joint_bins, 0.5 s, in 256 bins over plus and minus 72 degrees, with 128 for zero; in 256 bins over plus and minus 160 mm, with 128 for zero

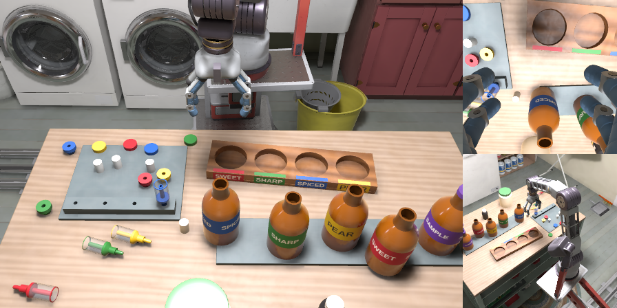R joints 13 12 103 0 66 -98, 755 -109 256, -1 1 -100, 8 100 1, 91, tips 18 -54 147, 18 53 147, -18 53 147, -18 -53 147. Torso joints 399. Base. Camera 1468 -141 862, -68 6 -73, 8 100 1

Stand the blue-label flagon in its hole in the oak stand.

124 157 92 127 136 132 176 128 131 128 128 129 128 128 129 128 128 127 128 128 128 128 128
